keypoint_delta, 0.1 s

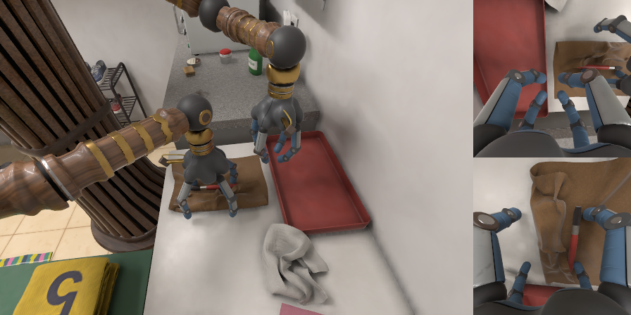R -105 568 367, 2 99 -14, 70 9 71, 160, tips 0 -90 179, 90 0 179, 0 90 179, -90 0 178. L 80 466 442, -5 99 -14, -64 -14 -76, 40, tips 0 30 179, 30 0 179, 0 -30 178, -29 0 179. Base. Camera 1419, -4 74 68, 100 5 0

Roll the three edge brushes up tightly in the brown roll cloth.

R498500496501501507501499494t500501500i499500500m500500500r500500500 L500500500497499497503501503t500500500i500500500m500500500r500500500 B500500500
